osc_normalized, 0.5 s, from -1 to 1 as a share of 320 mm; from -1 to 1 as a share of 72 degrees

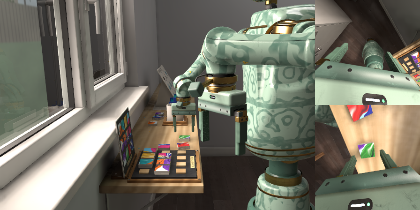R 356 -349 51, 1 -1 -100, 100 3 1, 70. L 259 436 240, 0 0 -100, 57 -82 0, 110. Base. Camera 329 1181 480, 9 -98 -20, -100 -9 -4

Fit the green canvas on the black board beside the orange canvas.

[0.000, -0.001, -0.014, 0.000, 0.000, 0.000, -0.28, 0.000, 0.000, 0.000, 0.000, 0.000, 0.000, -1.00, 0.000, 0.000, 0.000]
